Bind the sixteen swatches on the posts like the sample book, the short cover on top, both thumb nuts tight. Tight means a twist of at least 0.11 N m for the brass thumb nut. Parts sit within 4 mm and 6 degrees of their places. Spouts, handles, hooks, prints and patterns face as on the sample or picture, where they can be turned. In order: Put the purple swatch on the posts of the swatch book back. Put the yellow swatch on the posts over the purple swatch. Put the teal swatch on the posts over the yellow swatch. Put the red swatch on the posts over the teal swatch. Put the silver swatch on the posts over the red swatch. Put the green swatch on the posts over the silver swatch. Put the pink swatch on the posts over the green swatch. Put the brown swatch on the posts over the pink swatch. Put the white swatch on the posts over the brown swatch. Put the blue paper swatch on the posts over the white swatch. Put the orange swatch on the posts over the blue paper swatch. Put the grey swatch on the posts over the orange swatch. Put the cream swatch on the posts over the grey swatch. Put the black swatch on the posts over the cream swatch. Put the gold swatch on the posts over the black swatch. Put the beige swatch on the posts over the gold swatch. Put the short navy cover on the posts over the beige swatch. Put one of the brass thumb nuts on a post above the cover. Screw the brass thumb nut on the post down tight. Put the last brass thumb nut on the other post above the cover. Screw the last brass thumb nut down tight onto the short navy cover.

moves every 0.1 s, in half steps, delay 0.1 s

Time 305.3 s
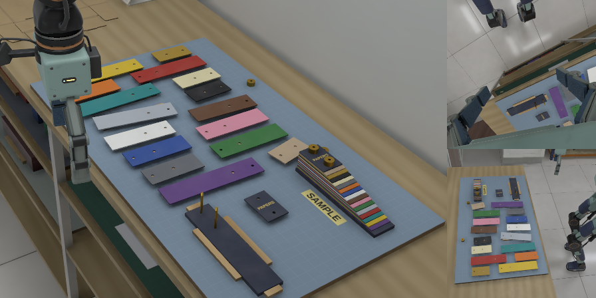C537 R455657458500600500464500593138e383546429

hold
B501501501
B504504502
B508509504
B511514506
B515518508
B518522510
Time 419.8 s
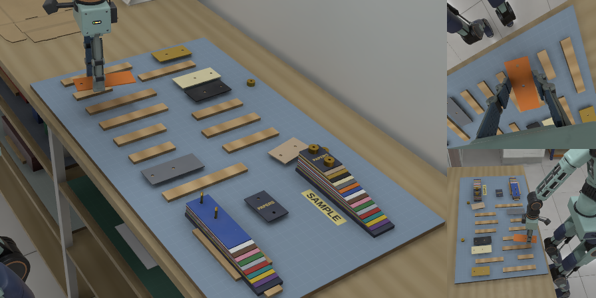C537 R446696575500600501467499594049e405554544

R576500396498544499500
R576502396498544499500
R576502396498546499500
R574500397498544499500e543512491
R576500398498544499500e545516492
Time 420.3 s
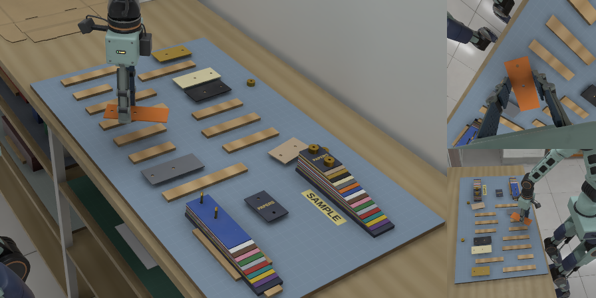C537 R467696546500600501509499600049e416555538

R576500398498544499500e552520487
R576500398498544499500e556522485
R575500399499544497500e558526486
R576500398499544497500
R574500397498544499500
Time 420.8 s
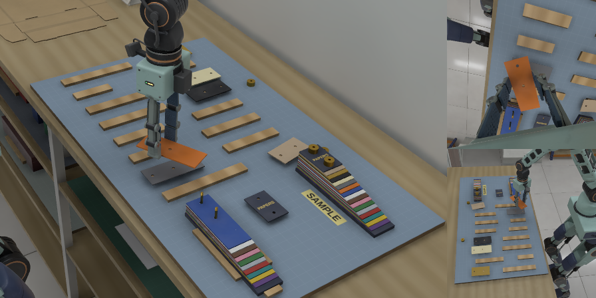C537 R488696517500600501550499587049e431561534

R572500400498542499500
R570502404499540497500
R558504422499534497500
R543508441498526499500
R523512469498514499500
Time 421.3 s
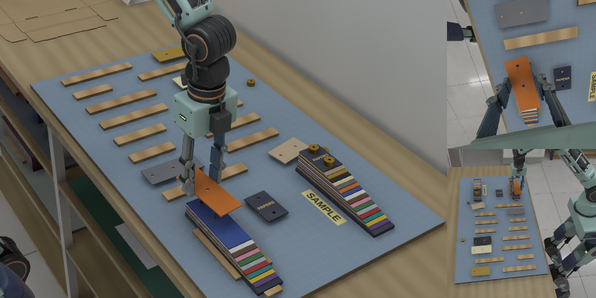C537 R507696491500600501579499561049e448572526

R509516487
R504512497
R500508500
hold
hold
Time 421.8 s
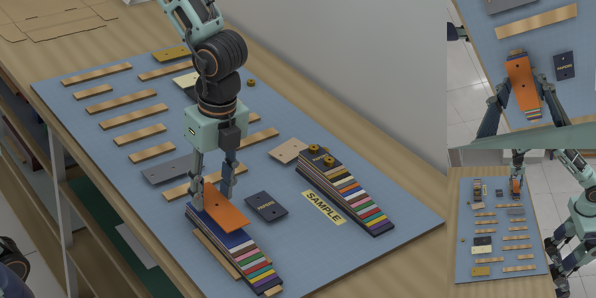C537 R510699486501600500583500556049e452575525

hold
R500502500
R500504500
R500506500
R500508500
R500510500
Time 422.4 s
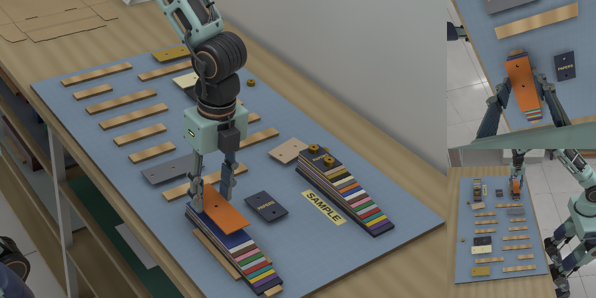C537 R510700486501600500583499556049e453576525

R500512500
R502510501
R500500500
hold
hold
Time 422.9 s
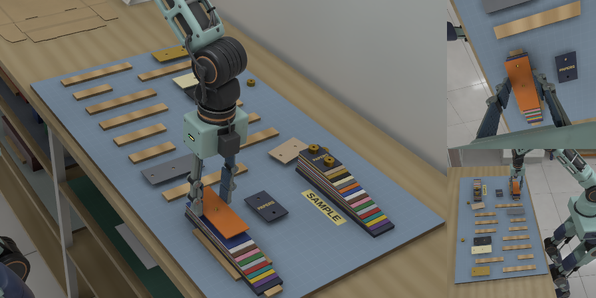C537 R510702486500600500583499556049e454577524

hold
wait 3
R502498501500502500500
R501494503499502497500
R499494502
R500494500
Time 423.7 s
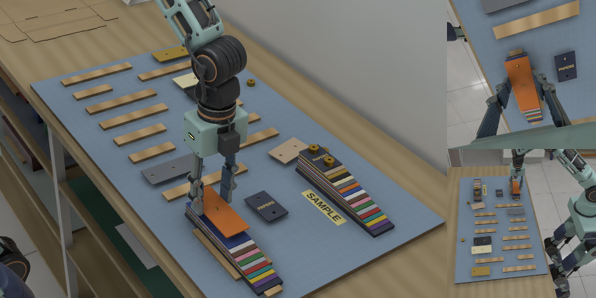C537 R510702486501600500583499556049e453576525

hold
hold
R498500499498500499500
hold
hold
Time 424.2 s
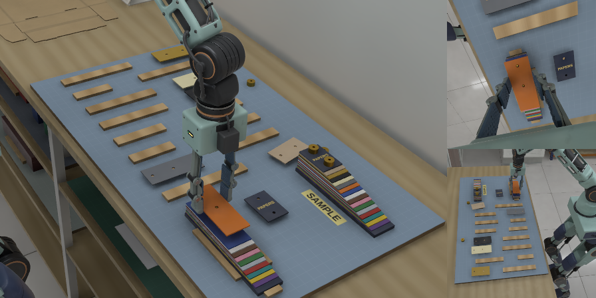C537 R510701486502600499583499556049e452575525

hold
R500502500
R500504500
R500508500
R500510500
R500510500
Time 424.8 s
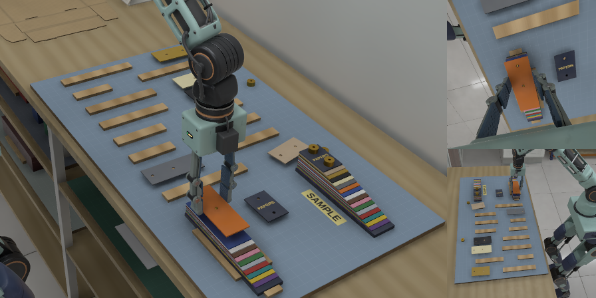C537 R510702486502600499583499556049e453576525

R500510500
R500510500
R501510498
R500510500
R500510500
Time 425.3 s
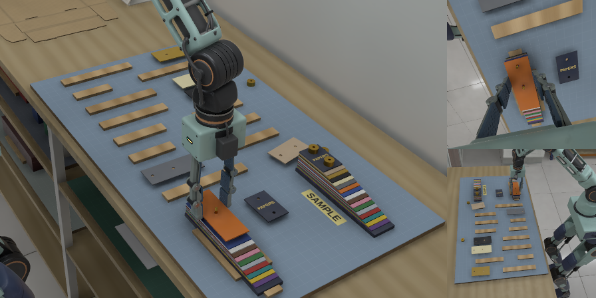C537 R510705486502600499583499556049e454577525

hold
hold
hold
R500500500500500500510
R500500500500500500506
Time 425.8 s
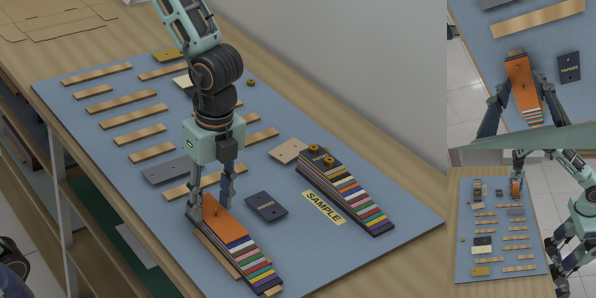C537 R510706486502600499583499556049e454578525

hold
hold
R500496500
R500488500
R499474502
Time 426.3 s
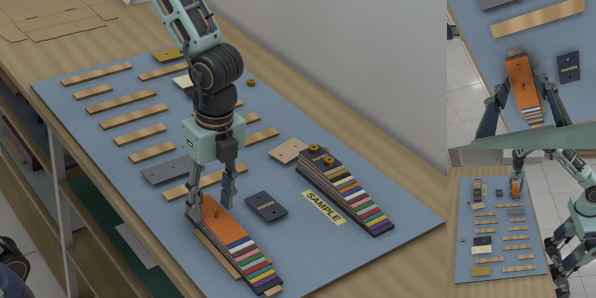C537 R510705486502600499583499556055e454578525

R496458503500496500500
R493458510500488500500
R488472518499476502500
R481488531499462502500
R474496540501452503500
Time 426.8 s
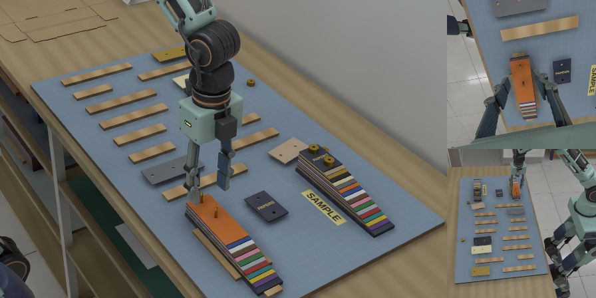C537 R508696489502600499575499567055e449572525

R472498544501446503500
R471500546500442500500
R468502546500440500500
R468500546501442503500
R470500547501442503500
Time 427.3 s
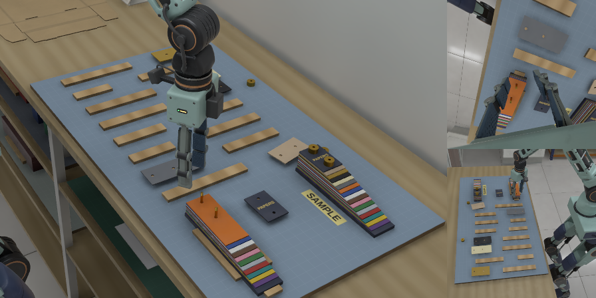C537 R500696502502600500530500595055e441565525

R470500547499442502500
R468504546499442502500
R470508547502442501500
R471516546502444501500
R473526542501448503500
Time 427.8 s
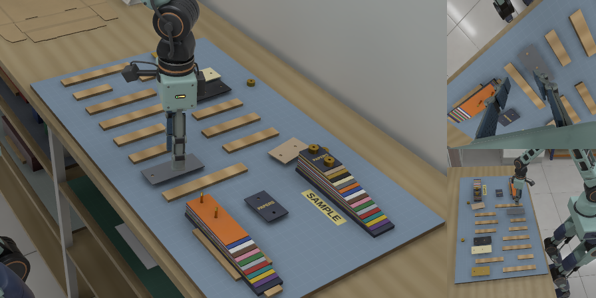C537 R492697515501600500474500597055e435561525

R477532535501456503500
R485532524500468500500
R491524513500482500500e510508507
R494512506e506506506
R499506502502498501500e504502502
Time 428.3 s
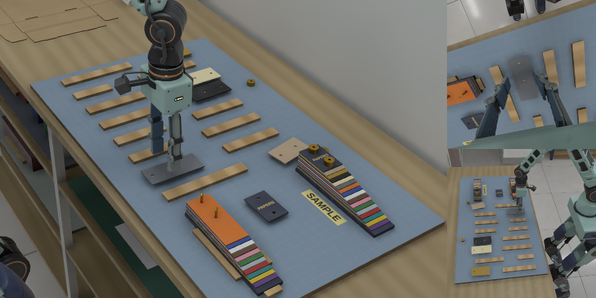C537 R487705522500600500445500584055e437562526

hold
hold
hold
R500502500
R500506500501502498500
R500516500
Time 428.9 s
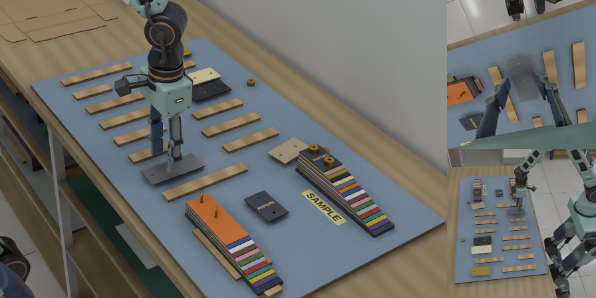C537 R487706522500600501445500584055e438563526

R500524500
R502528501
R500526500
R500518500498500499500
R500508500
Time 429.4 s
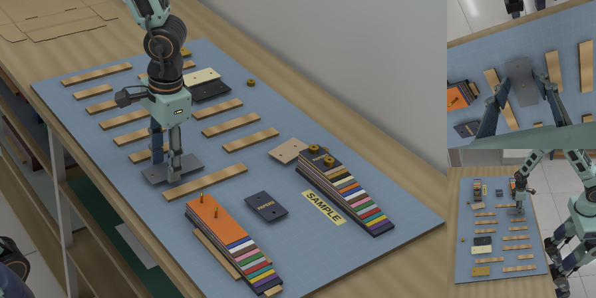C537 R487712522501600501446500584055e442566526

R500502500
hold
R500500500500500500491
hold
hold
hold
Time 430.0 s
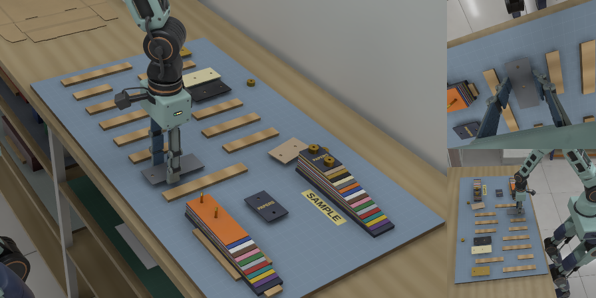C537 R487713522501600500446500584050e443567527

hold
R500500500500500500496
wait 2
R500494500
R500482500
R501460498500502500500
R502440496500506500500
R507434488500516500500
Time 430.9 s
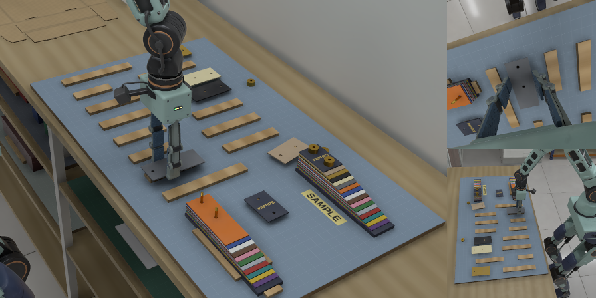C537 R487708522501600500446500584049e439564527

R514444478501526503500
R522464468501540503500
R528486461500550500500
R530496457498556499500
R529500454500558500500
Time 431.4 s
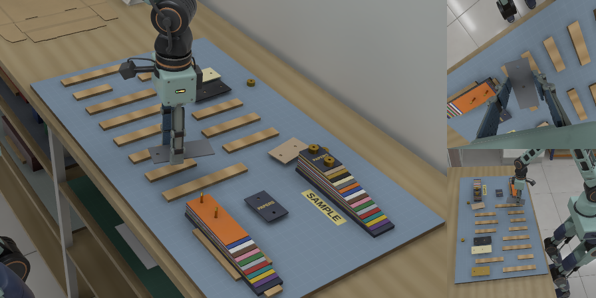C537 R492696515501600501474499596049e434560525

R529500454500558500500
R530500453498558499500
R530500453498558499500
R531500455501558498500
R531500455501556498500
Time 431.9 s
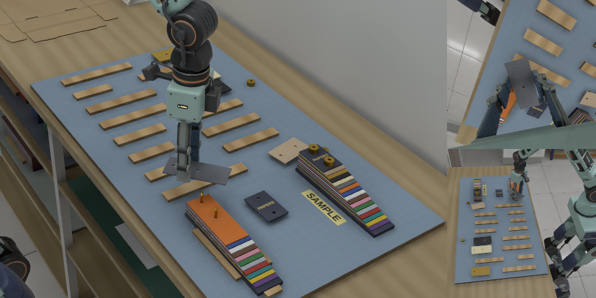C537 R500696503500600500529500596049e441565525

R529500454498556499500
R528500456498554499500
R527502458500552500500
R521506466500542500500
R514508478500528500500e518520505
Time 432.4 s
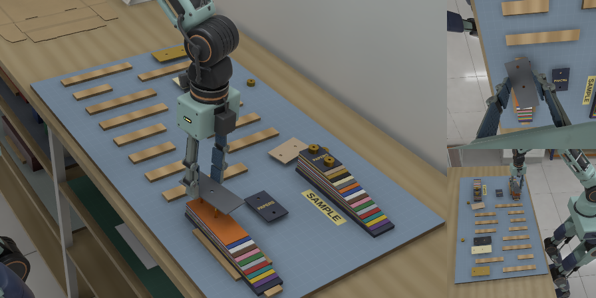C537 R508696490501600500574499567049e448571525

R508512489499516497500
R502516496
R501512498500502500500
R500508500
R500504500
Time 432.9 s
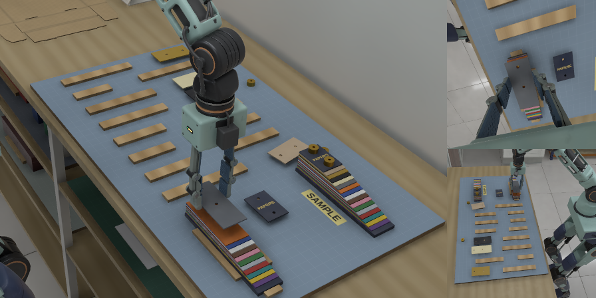C537 R510699487501600500583499556049e452575525

hold
hold
hold
R500504500
R500506500
R500508500
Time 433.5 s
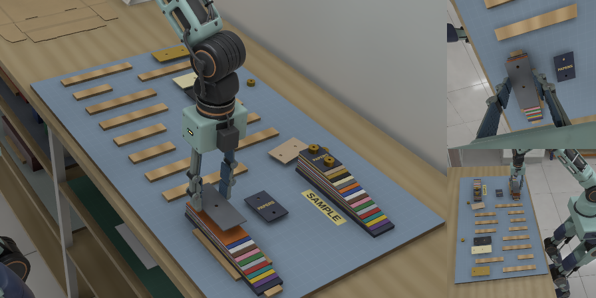C537 R510700487501600500583499556049e452575525

R500508500
R500510500
R500510500
R500508500
R500508500
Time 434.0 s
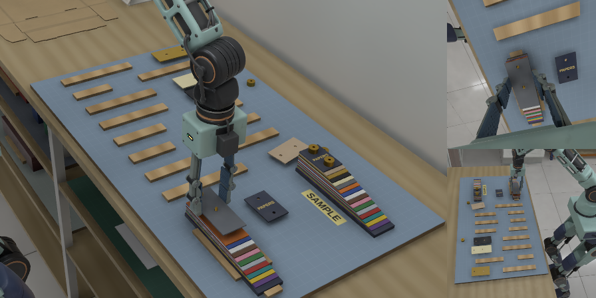C537 R510703487501600500583499555049e453577525

R500510500
R500510500
R500508500
R500506500
R500504500
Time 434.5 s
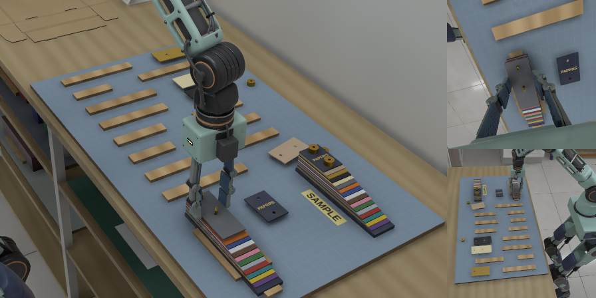C537 R510705487501600500583499555049e454578524

hold
hold
R500500500500500500510
R500500500500500500506
hold
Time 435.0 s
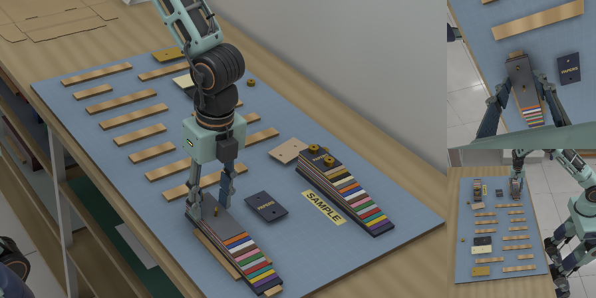C537 R510705487501600500583499555055e455578524

hold
R500498500
R500492500
R499482502
R500468504500498500500
R500458509500496500500
